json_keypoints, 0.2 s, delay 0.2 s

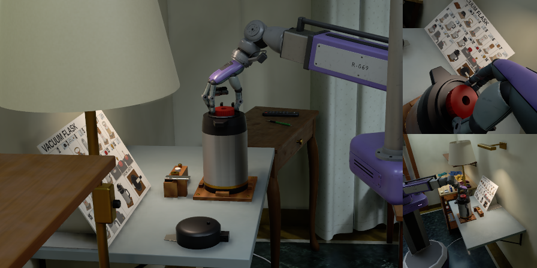R 431 469 257, 0 1 -100, -3 100 1, 56, tips 15 8 122, 24 79 123, 6 80 123, -9 31 79, -18 32 70. Base. Camera -1286 804 694, 95 -15 -28, -17 -99 -4
{"arm": {"points": [431.3, 466.9, 377.0, 432.4, 430.4, 256.5, 429.8, 506.8, 257.6], "thumb": [15.2, 7.8, 122.2], "index": [24.3, 78.9, 123.1], "middle": [6.3, 79.6, 123.0], "ring": [-8.8, 31.5, 78.5], "little": [-18.0, 32.4, 70.2]}, "base": [0.0, 0.0, 0.000]}

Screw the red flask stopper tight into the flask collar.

{"arm": {"points": [431.1, 466.7, 376.6, 429.1, 439.7, 256.2, 432.9, 496.9, 257.0], "thumb": [16.2, 25.6, 120.3], "index": [23.0, 69.9, 122.1], "middle": [6.3, 67.4, 120.6], "ring": [-8.7, 30.1, 72.8], "little": [-16.1, 30.8, 64.4]}, "base": [0.1, -0.2, 0.000]}
